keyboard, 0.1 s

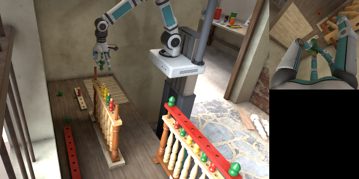R -173 615 1304, 0 100 2, -92 0 -38, 14, tips 0 -14 144, 90 -29 145, 9 13 145, -10 13 145, -89 -29 145. Base. Camera 1004, 4 52 85, 100 -7 0

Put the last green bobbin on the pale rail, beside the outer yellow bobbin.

> d8 r6 s22 q1 x14
